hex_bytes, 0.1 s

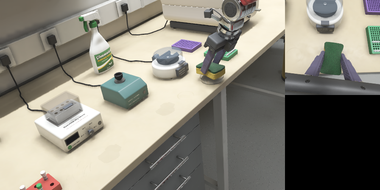R 167 530 1007, -29 88 36, 79 1 62, 51. Camera 581, -9 52 85, 99 17 0

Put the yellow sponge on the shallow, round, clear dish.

7F68038148008008009D0
